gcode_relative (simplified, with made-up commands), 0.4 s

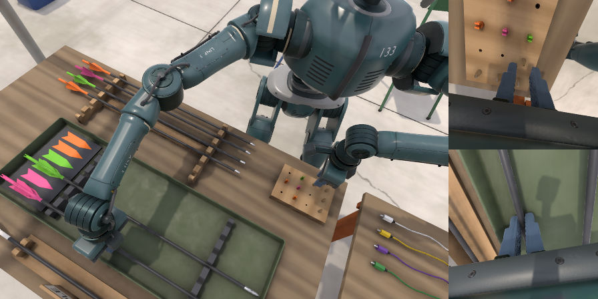R 606 -501 827, 15 -4 -99, -94 31 -15, 9. L 328 25 876, 1 0 -100, -95 30 -1, 20. Base. Camera 664 -260 1517, -50 -1 -87, -17 98 9

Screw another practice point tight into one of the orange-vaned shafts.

T1 G91 G1 X0.0 Y0.0 Z1.8 A0.1 B0.1 C-0.2 S22.0
